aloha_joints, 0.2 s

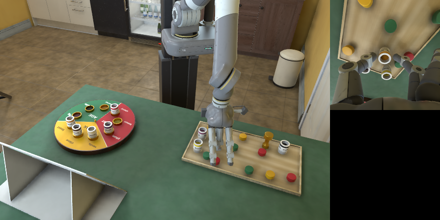R joints -11 46 -17 94 5 49 -19, 647 -18 53, 0 0 -100, 99 -15 0, 45, tips 0 -36 176, 30 125 157, 0 33 178, -30 124 157. Torso joints 820. Base. Camera 1351 -338 769, -78 14 -60, 18 98 -1
[-0.186, 0.807, -0.296, 1.648, 0.095, 0.856, -0.335, 0.30, 0.000, -0.036, 0.176, 0.030, 0.125, 0.157, 0.000, 0.033, 0.178, -0.030, 0.124, 0.157, 0.820, 0.000, 0.000, 0.000]

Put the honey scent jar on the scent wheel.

[-0.186, 0.807, -0.296, 1.648, 0.095, 0.856, -0.335, 0.18, 0.000, -0.025, 0.176, 0.030, 0.125, 0.157, 0.000, 0.022, 0.178, -0.030, 0.124, 0.157, 0.820, 0.000, 0.000, 0.000]
